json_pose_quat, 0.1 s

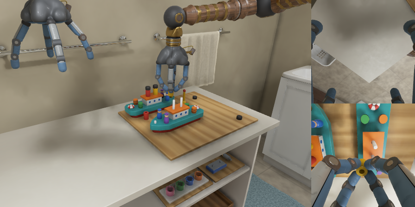R 598 -15 178, 1 1 -100, -75 66 0, 17, tips 0 -20 179, 16 0 178, -1 17 179, -21 0 178. L 639 414 347, 0 0 -100, 0 -100 0, 195, tips 0 110 179, 110 0 179, 0 -110 179, -110 0 179. Camera -105 504 501, 77 -48 -42, -53 -85 0
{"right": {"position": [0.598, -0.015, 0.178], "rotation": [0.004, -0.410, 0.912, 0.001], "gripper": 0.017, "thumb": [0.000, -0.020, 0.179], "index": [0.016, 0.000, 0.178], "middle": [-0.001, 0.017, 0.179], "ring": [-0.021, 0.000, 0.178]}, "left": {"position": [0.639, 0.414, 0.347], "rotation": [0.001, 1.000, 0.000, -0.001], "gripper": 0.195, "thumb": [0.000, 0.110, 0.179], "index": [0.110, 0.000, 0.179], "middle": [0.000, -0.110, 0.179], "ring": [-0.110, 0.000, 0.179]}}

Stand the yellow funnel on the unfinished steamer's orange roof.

{"right": {"position": [0.572, -0.009, 0.190], "rotation": [-0.003, -0.414, 0.910, 0.001], "gripper": 0.003, "thumb": [0.000, -0.011, 0.175], "index": [0.007, -0.001, 0.173], "middle": [-0.001, 0.005, 0.173], "ring": [-0.010, 0.000, 0.173]}, "left": {"rotation": [0.001, 1.000, 0.001, -0.001]}}
